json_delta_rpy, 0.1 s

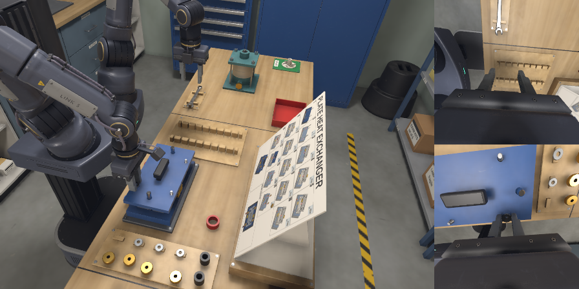R 337 -267 97, 0 0 -100, 0 -100 0, 21. L 371 155 202, 0 0 -100, 100 0 0, 50. Base. Camera 668 -753 756, -15 72 -67, 97 24 4

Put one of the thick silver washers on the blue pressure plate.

{"right": {"grip": 0.28}}
